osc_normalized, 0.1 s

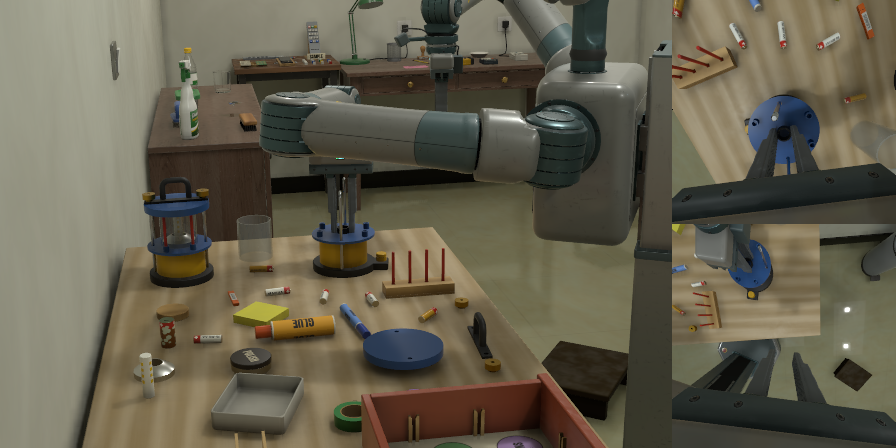R 382 -180 266, 0 0 -100, 30 -95 0, 32. L 536 12 91, 0 0 -100, 95 30 0, 25. Base. Camera -194 1785 688, 37 -88 -30, -92 -38 -3

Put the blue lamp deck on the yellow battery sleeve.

[0.000, 0.000, 0.000, 0.000, 0.000, 0.000, 0.50, 0.000, 0.000, -0.010, 0.000, 0.000, 0.000, 1.00, 0.000, 0.000, 0.000]
